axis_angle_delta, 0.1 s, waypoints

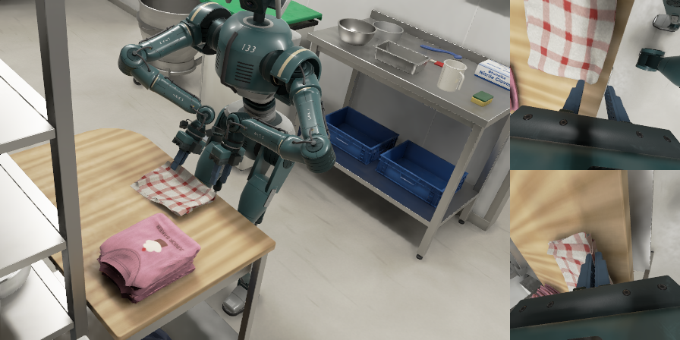R 329 -7 824, 56 0 -83, -83 1 -56, 3. L 299 177 872, 27 0 -96, -96 0 -27, 36. Base. Camera 1255 1126 1892, -62 -52 -58, -71 69 14

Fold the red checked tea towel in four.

right position: 0.0 0.1 0.0; rotation: -0.54 0.84 -0.07 0.5; gripper: 0.0
left position: 0.0 0.1 0.4; rotation: 0.32 -0.94 0.13 0.3
base: 0.0 0.0 0.0
